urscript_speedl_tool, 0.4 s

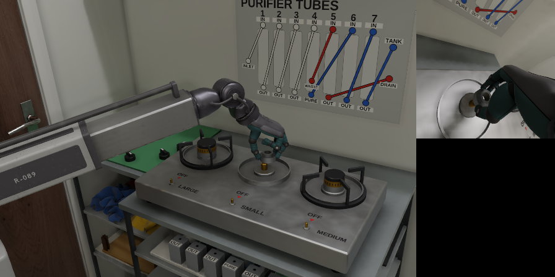R 131 567 1046, 0 100 0, 98 0 19, 36, tips 15 18 122, 23 69 123, 6 70 123, -8 28 65, -16 31 57. Base. Camera 706, -3 44 90, 100 7 0

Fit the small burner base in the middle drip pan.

speedl(in_tool([0.013, -0.023, 0.022, 0.00, 0.00, 0.00]), a=5)
rq_move(198)
set_thumb([0.000, 0.000, 0.000])
set_index([0.000, 0.000, 0.000])
set_middle([0.000, 0.000, 0.000])
set_ring([0.000, 0.000, 0.000])
set_little([0.000, 0.000, 0.000])
set_base([0.000, 0.000, 0.000])
